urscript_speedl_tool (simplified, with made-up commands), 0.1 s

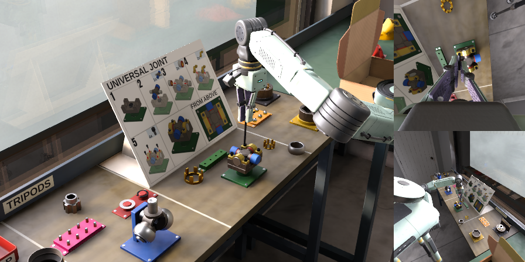R 143 705 1352, 0 100 0, 60 0 -80, 4. Base. Camera 876, 0 49 87, 100 0 0

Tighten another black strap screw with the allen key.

speedl(in_tool([-0.003, -0.002, 0.001, -0.04, 0.01, -2.03]), a=5)
rq_move(255)
set_base([0.000, 0.000, 0.00])
